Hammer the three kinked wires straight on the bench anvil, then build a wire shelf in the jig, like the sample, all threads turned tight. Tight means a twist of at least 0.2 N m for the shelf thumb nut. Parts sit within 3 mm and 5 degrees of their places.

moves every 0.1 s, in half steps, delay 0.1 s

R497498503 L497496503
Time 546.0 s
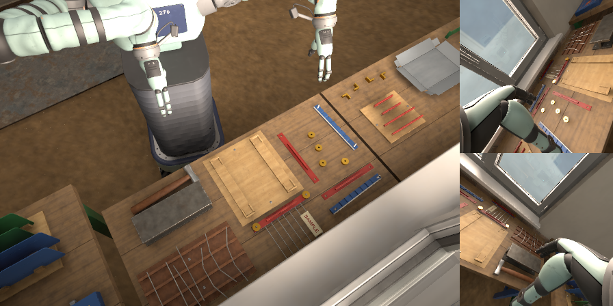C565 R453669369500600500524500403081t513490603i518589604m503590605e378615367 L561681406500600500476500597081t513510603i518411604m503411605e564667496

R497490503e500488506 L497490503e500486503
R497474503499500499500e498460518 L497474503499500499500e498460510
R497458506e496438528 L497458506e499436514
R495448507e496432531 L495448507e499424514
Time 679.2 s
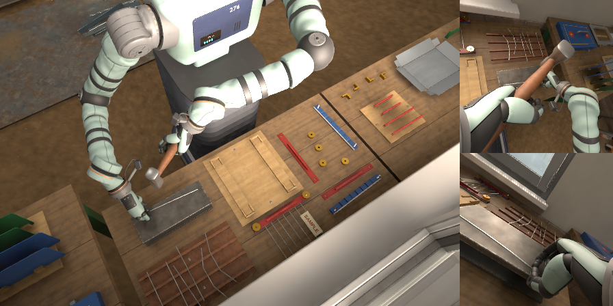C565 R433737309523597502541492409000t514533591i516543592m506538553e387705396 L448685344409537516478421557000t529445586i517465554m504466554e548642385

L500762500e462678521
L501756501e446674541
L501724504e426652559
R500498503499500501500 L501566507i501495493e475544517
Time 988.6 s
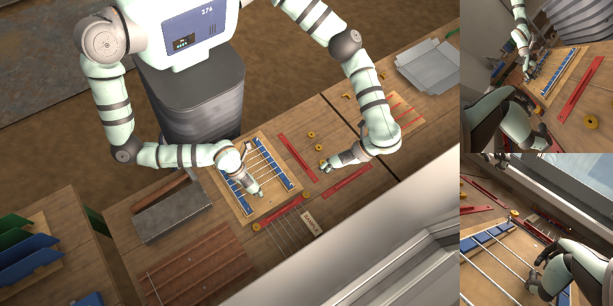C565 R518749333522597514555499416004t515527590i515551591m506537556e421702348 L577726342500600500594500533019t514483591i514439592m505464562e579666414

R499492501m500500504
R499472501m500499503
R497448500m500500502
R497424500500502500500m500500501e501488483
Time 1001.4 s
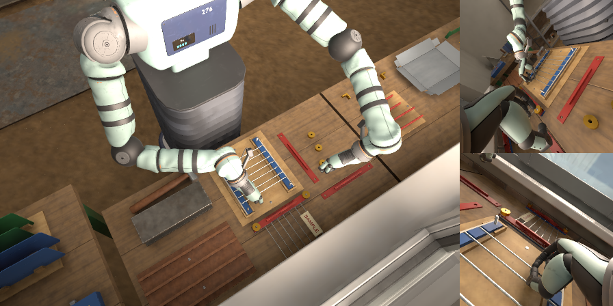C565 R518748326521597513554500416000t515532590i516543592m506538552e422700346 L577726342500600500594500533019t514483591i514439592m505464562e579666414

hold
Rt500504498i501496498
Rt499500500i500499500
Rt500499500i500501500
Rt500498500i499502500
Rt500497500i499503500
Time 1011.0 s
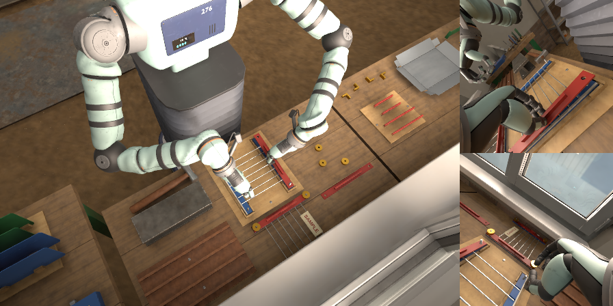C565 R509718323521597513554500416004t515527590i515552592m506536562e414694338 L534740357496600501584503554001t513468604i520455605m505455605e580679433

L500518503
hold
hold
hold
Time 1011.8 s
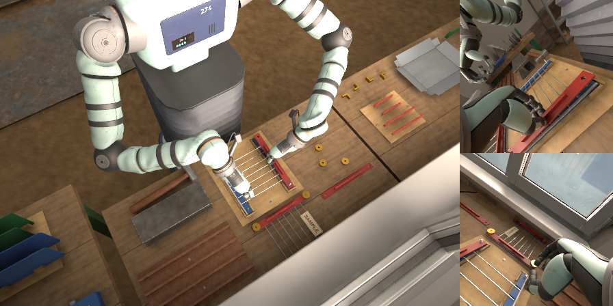C565 R509719323521597513554500416004t515527590i515552592m506536562e414694338 L534740357496600502584503554001t513468604i521455605m505454605e580679433

L497484503492500494500
L497484506489498494500
L497486506488498492500
hold
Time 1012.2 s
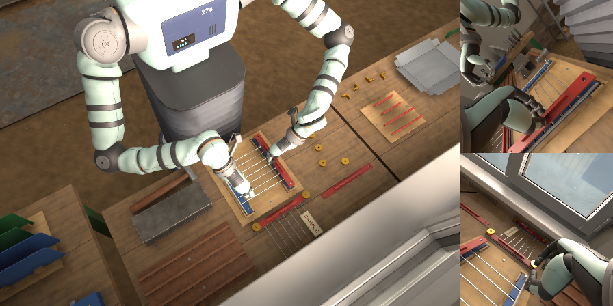C565 R509718323521597513554500416004t515527590i515552592m506536562e414694338 L534738357501600495584502555001t513468604i520455605m505454605e582678435

L499496501497500500500
hold
hold
hold
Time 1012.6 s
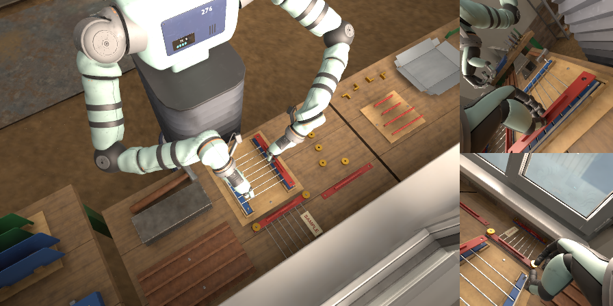C565 R509719323521597513554500416004t515527590i515552592m506536562e414694338 L534738357501600494584503555001t513468604i520455605m505454605e582679436

L499492501
L499486501
L499484501501498501500
L497486500
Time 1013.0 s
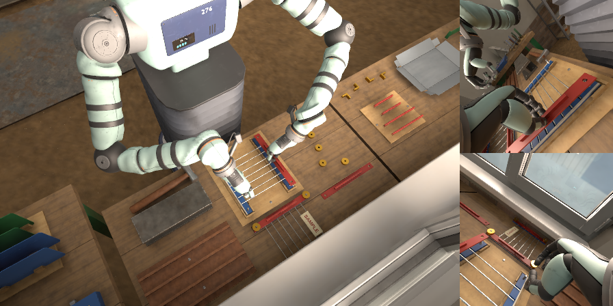C565 R509719323521597513554500416004t515527590i515552592m506536562e414694338 L534736357501600494584503555001t513468604i521455605m505454605e582678436

hold
hold
hold
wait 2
L500500500506500503500
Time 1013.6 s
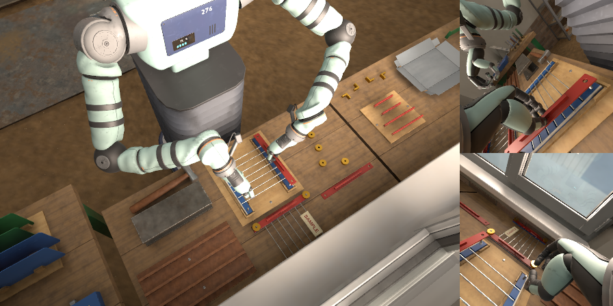C565 R509719323521597513554500416004t515527590i515552592m506536562e414694338 L534735357500600494583503555001t513468604i521455605m505454605e582677436

L500504500510500508500
L500506500508502506500
L500506500506502503500
L499506501
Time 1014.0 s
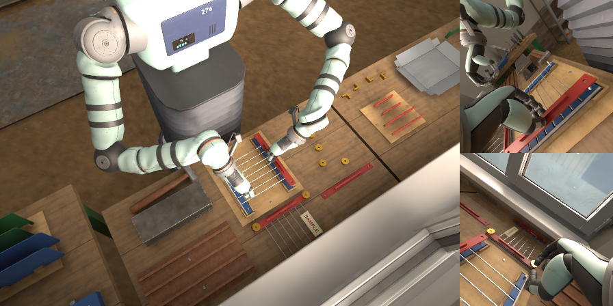C565 R509719323521597513554500416004t515527590i515552592m506536562e414694338 L534737356496600500584503555001t513468604i521455605m505454605e581678434

L499508501
L500512503
L499516501
L499516501
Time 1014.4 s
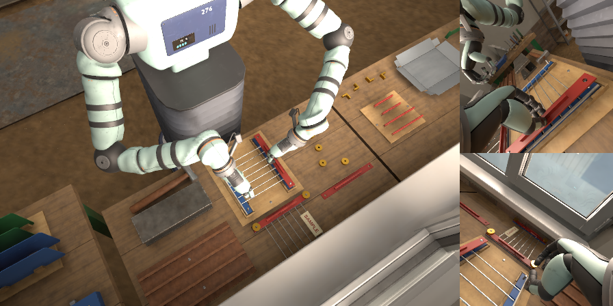C565 R509719323521597513554500416004t515527590i515552592m506536562e414694338 L534740357496600501583503555001t513468604i521455605m505454605e580679433

L499516501
hold
L500518503
hold
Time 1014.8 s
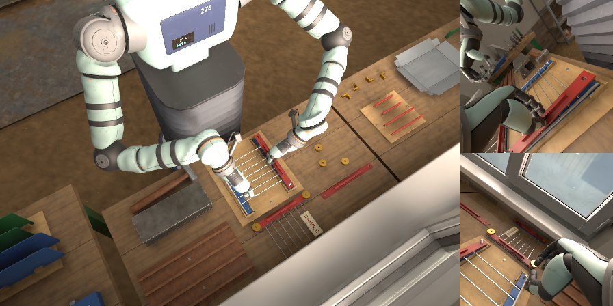C565 R508718323521597513554500416004t515527590i515552592m506536562e414694338 L534740356495600500583504555001t513468604i520456605m505454605e580680433

hold
hold
hold
hold
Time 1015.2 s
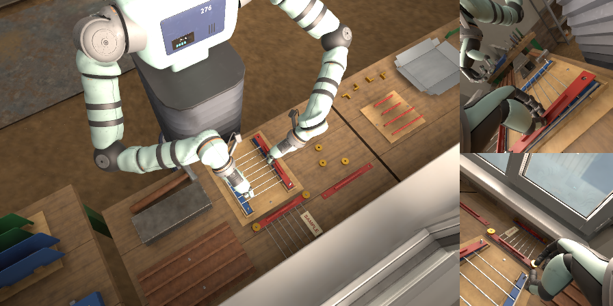C565 R509719323521597513554500416004t515527590i515552592m506536562e414694338 L534740356495600501583504555001t513468604i521455605m505454605e580680433

hold
hold
hold
L500510503
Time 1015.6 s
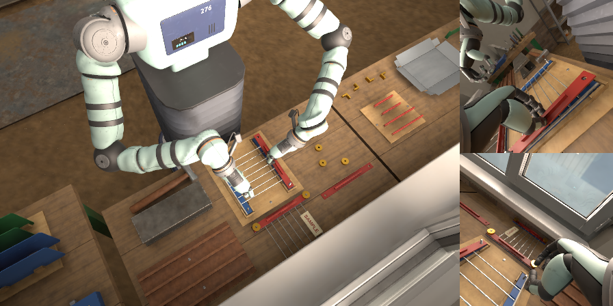C565 R509719323521597513554500416004t515527590i515552592m506536562e414694338 L534740356495600501583504555001t513468604i521455605m505454605e580680433

L500504503
L499496501
L499488501
L500482503
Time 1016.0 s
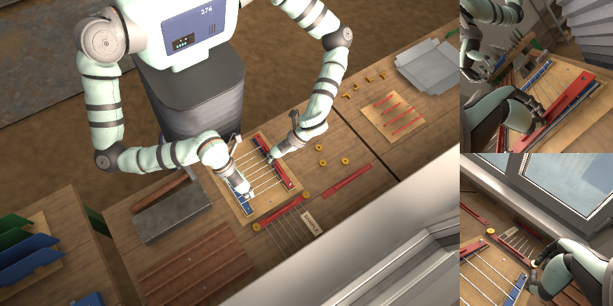C565 R509719323521597513554500416004t515527590i515552592m506536562e414694338 L534740356495600501583503555001t513468604i521455605m505454605e580679433

L498480504
L497486503
hold
hold
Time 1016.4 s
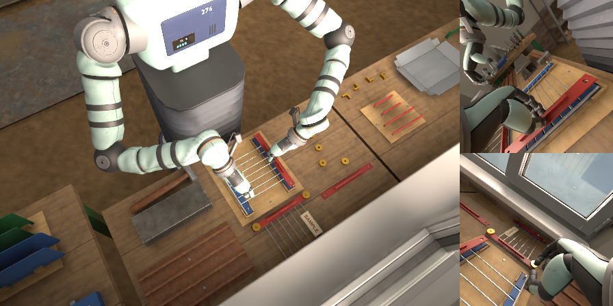C565 R509718323521597513554500416004t515527590i515552592m506536562e414694338 L534737357496600500583503555001t513468604i521455605m505454605e581678434

hold
hold
hold
L497498503499498499500
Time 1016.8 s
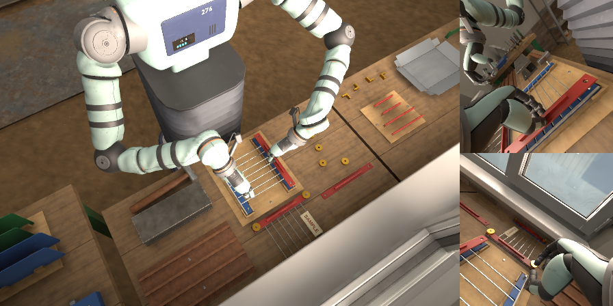C565 R509719323521597513554500416004t515527590i515552592m506536562e414694338 L534737357496600501583503555001t513468604i521455605m505454605e581678434

L496500501497498500500e501498501
L497502500497498500500
L499504501
L497504503
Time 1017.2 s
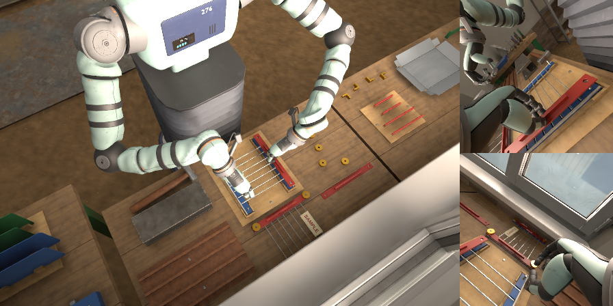C565 R509719323521597513554500416004t515527590i515552592m506536562e414694338 L534738356496600499583504556001t513468604i521455605m505454605e581678434

L499502501
L499500501
hold
hold
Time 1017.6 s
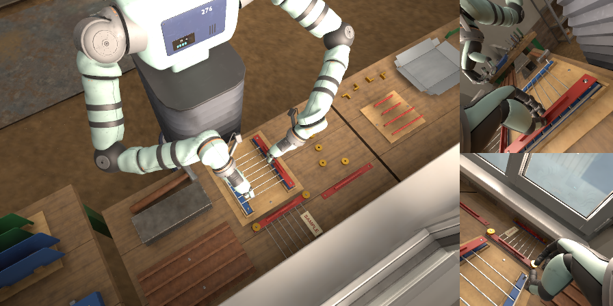C565 R509719323521597513554500416004t515527590i515552592m506536562e414694338 L534739357496600499583504556001t513468604i521455605m505454605e581678434

hold
hold
L500506503
L500512503
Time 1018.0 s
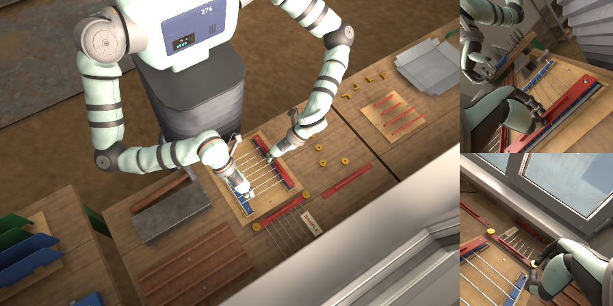C565 R509719323521597513554500416004t515527590i515552592m506536562e414694338 L534739357496600499583504556001t513468604i521455605m505454605e581679434

L499514501
L499512501
L499506501
hold
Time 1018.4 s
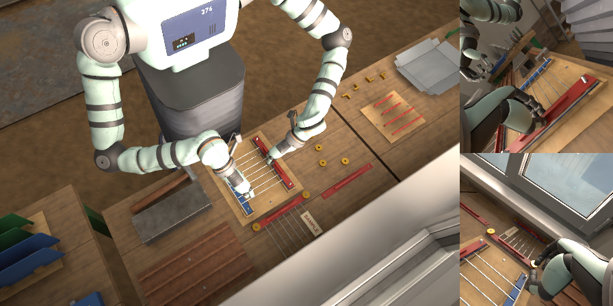C565 R509719323521597513554500416004t515527590i515552592m506536562e414694338 L534743357496600499583504556001t513468604i521455605m505454605e580680434

hold
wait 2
Lt501490497i498505498m500505498
Lt500501500i500501500m500501500
Li500499500m500499500
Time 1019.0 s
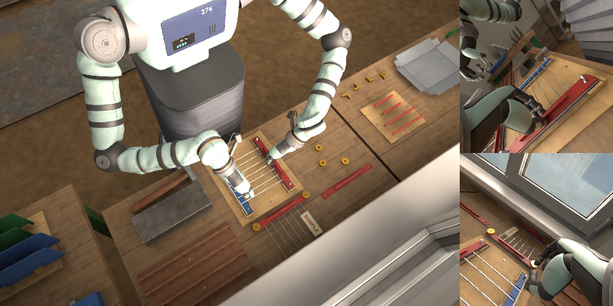C565 R509719323521597513554500416004t515527590i515552592m506536562e414694338 L534743357496600499583504556002t513469604i520455606m505454605e580680434

Lt500501500i500498500m500498500
Lt500501500i500498500m500497500
Lt500502500i500497500m500497500
L499498501t500505500i500494500m500495500
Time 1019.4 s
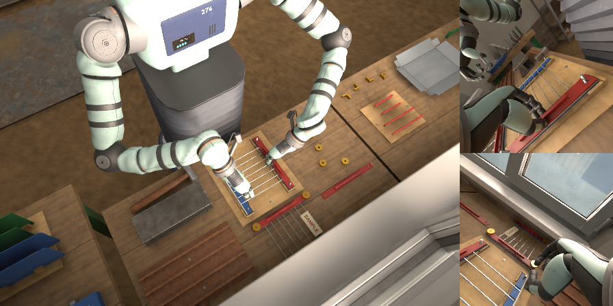C565 R509719323521597513554500416004t515527590i515552592m506536562e414694338 L534743357496600499583504556006t512471604i520453606m505452605e580680434

Lt500504500
Lt500502500
hold
R487498498 L501486501
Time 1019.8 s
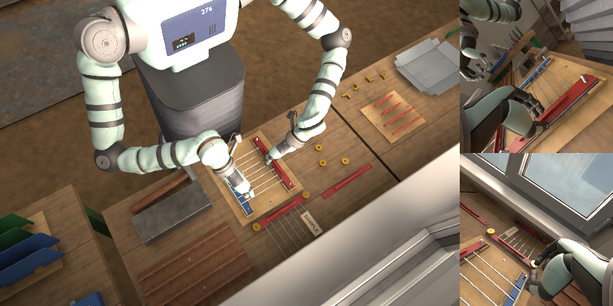C565 R509719323521597513554500416004t515527590i515552592m506536562e414694338 L534743357496600499583504556015t512475604i520447606m505447605e580680434

R468498491 L504466502501496499500
R446496485 L516460497501488499500
R423496478 L533470492500476500500
R412498475e412474499 L544484489500468500500
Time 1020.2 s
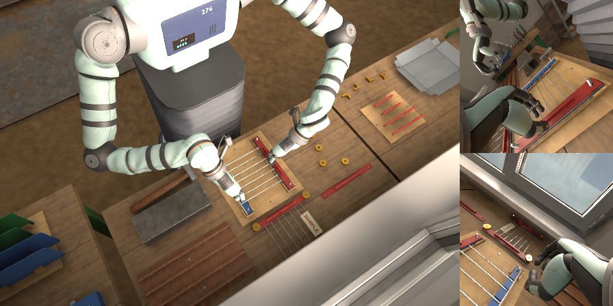C565 R500719320521597513554500416004t515527590i515552592m506536562e407693338 L537737356497600499579503562015t512475604i520447606m505447605e582677435

R408498473e408466503 L552492488500466500500
R408498473e410462508 L553496487501464499500
R412498475 L552498488501464499500
R425498477 L552498488500464500500
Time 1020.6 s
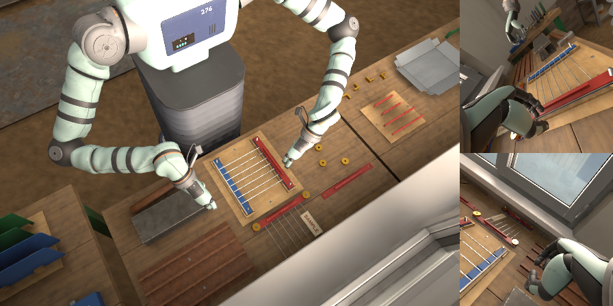C565 R480719314521597513554500416004t515527590i515552592m506536562e387686339 L548736353497600499559502580015t512475604i520447606m505447605e584675438

R444496483 L552498488499464499500
R468496491 L552498488500464497500
R487498498 L552498488501464499500
L553496487500464500500
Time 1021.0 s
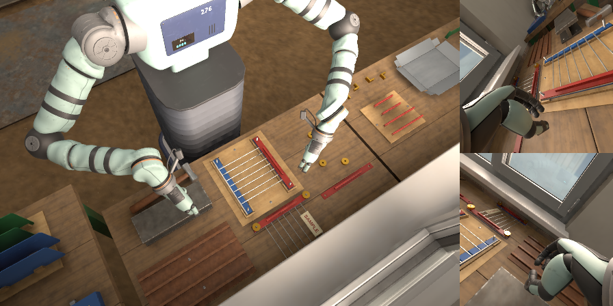C565 R469719311521597513554500416004t515527590i515552592m506536562e375679342 L562736350498600499532501595015t512475604i520447606m505447605e585674441

L553496487499464499500
L550498490500464497500
L550498490501464499500
L550496487501464499500
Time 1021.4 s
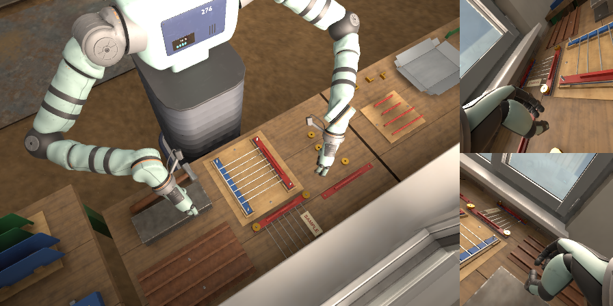C565 R469719311521597513554500416004t515527590i515552592m506536562e375679342 L573736347498600499504501600015t512475604i520447606m505447605e585675441

L550496487500464497500
L552498488500466497500
L552498488499466499500
L552496488499464499500
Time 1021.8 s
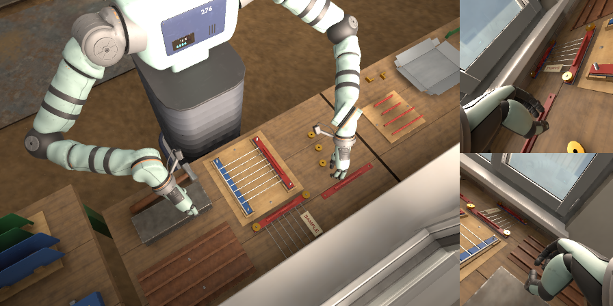C565 R469719311521597513554500416004t515527590i515552592m506536562e375679342 L585736343499600499477500597015t512475604i520447606m505447605e584676439

L550496487501464499500
L549500488501466499500
L546506488500468497500
L536516492500474497500
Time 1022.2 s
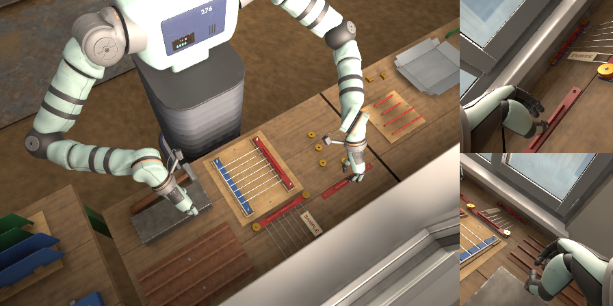C565 R469719311521597513554500416004t515527590i515552592m506536562e375679342 L596737340500600500452500588015t512475604i520447606m505447605e582678434

L519528497500486500500
L506526500
L500512503500498497500
hold
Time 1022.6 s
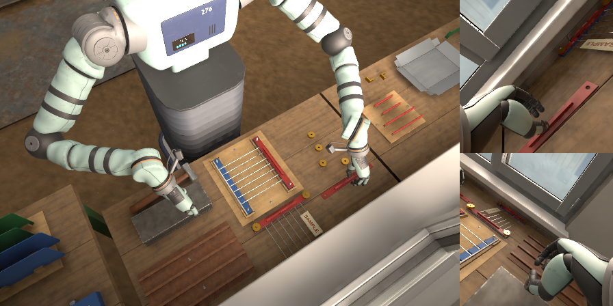C565 R469719311521597513554500416004t515527590i515552592m506536562e375679342 L599742340500600500446500584015t512475604i520447606m505447605e579680432

hold
hold
hold
L500508506
L500520508499502501500
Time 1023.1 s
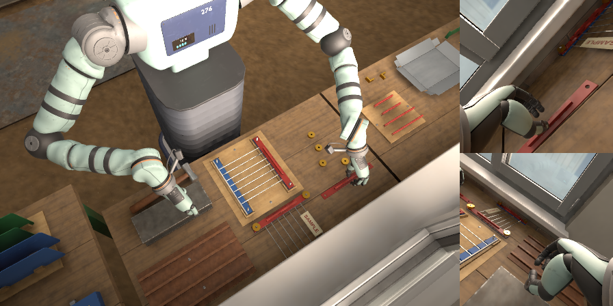C565 R469719311521597513554500416004t515527590i515552592m506536562e375679342 L599743340500600500446500584015t512475604i520447606m505447605e579680432

L498522507
L500516506
L500508503
L499500501
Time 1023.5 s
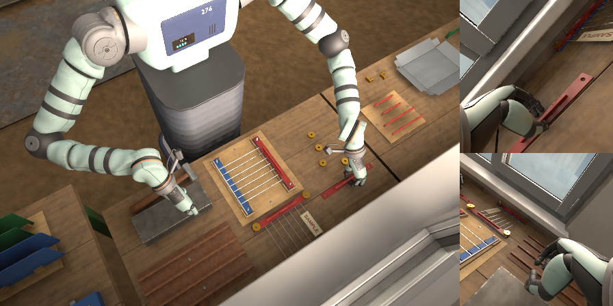C565 R469719311521597513554500416004t515527590i515552592m506536562e375679342 L599748341500600500447500585015t512475604i520447606m505447605e578682432

hold
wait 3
Lt500495500i500506500m500505500
hold
Lt500495500i499507500m500505500
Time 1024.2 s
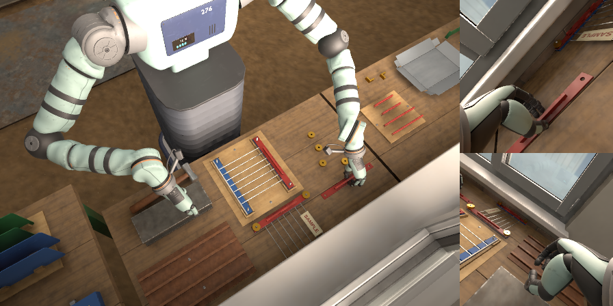C565 R469719311521597513554500416004t515527590i515552592m506536562e375679342 L599748341500600500447500585010t512472604i521450606m505449605e578682432

Lt500496500i499503500m500505500
Lt500501500i500500499m500505500
Lt500499500i500501499
Lt501491497i499506498m500503498
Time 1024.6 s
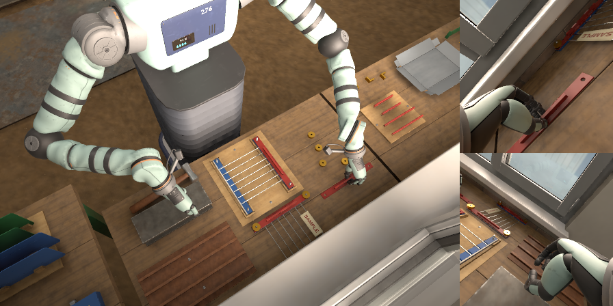C565 R469719311521597513554500416004t515527590i515552592m506536562e375679342 L599748341500600500447500585004t512471605i520454605m506455606e578682432

Lt502482493i498509497m499505496
Lt503478491i498511496m499507495
Lm499508495
L499486501t502481492
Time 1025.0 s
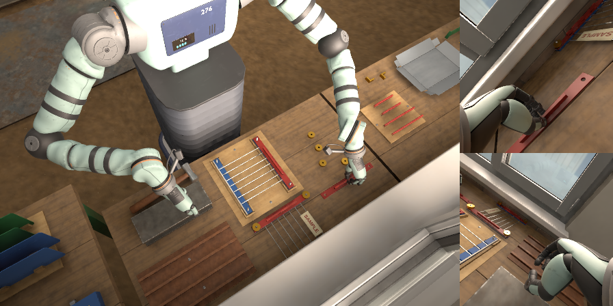C565 R469719311521597513554500416004t515527590i515552592m506536562e375679342 L599748341500600500447500585001t513468604i521455605m505455605e578682432

L499468501
L499442501
L499416501
L483410502500506500500e526462511
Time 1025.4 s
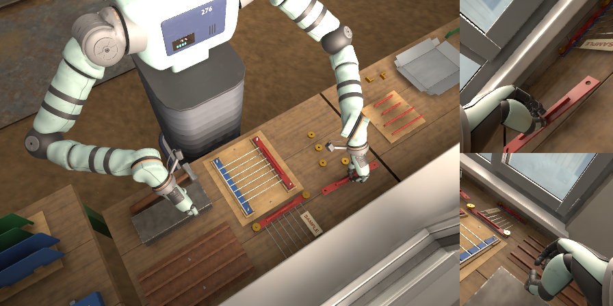C565 R469719311521597513554500416004t515527590i515552592m506536562e375679342 L599736341500600499447500585001t512468604i521456605m505454605e581678434

L456420499500518500500
L435442497500530500500
L424470496501536501500
L417490497501538501500
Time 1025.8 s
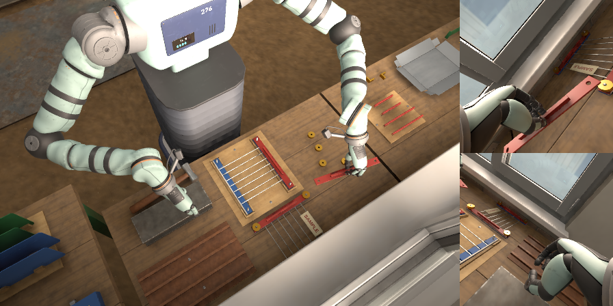C565 R469719311521597513554500416004t515527590i515552592m506536562e375679342 L586724340500600500465500594001t512468604i521456605m505454605e585673436

L415498496500538500500
L415498496500538500500
L417496497500538503500
L417498497500538503500
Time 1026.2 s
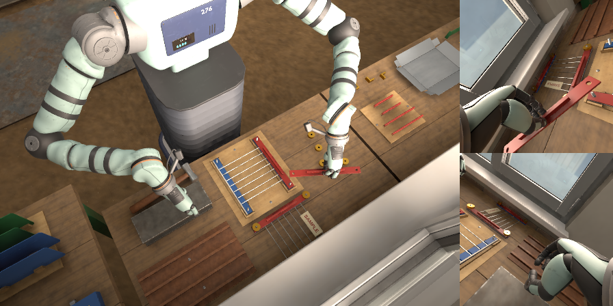C565 R469719311521597513554500416004t515527590i515552592m506536562e375679342 L570724339500600500490500599001t512468604i521456605m505454605e584674435

L415496496500538500500
L417496497500536500500t504481492i496510495
L418498496500536500500
L418498496500538500500
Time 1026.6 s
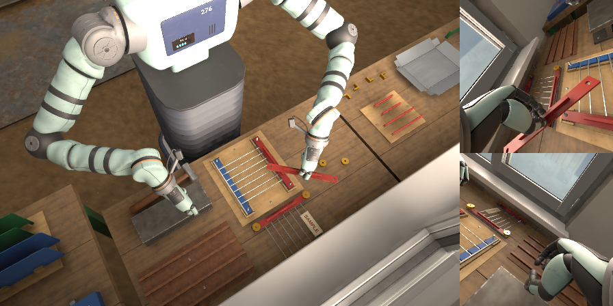C565 R469719311521597513554500416004t515527590i515552592m506536562e375679342 L549724338500600500522500598001t512468604i520456605m505455605e581675429

L417496497500538500500
L417496497501536501500
L418496496500536503500
L418496496499538501500
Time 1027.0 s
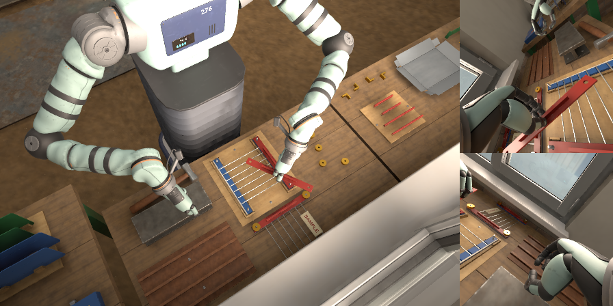C565 R469719311521597513554500416004t515527590i515552592m506536562e375679342 L531724337500600500548500588001t512468604i519455605m505455605e577676421

L418496499500538500500
L418496499500538500500
L418496496500536500500
L419500498501536501500
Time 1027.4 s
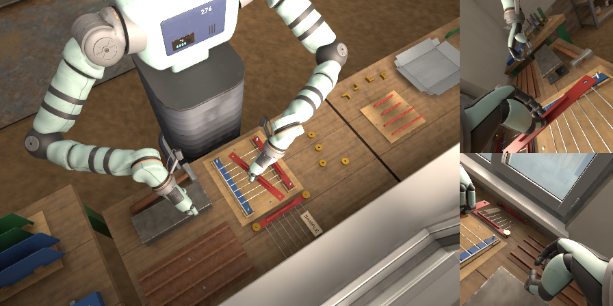C565 R469719311521597513554500416004t515527590i515552592m506536562e375679342 L515724336500600500569500572001t512468604i519455605m505455605e572677414

L422506498500536503500m500507497
L439518498499528501500
R500496503 L462532500500516500500
L481540503500508500500
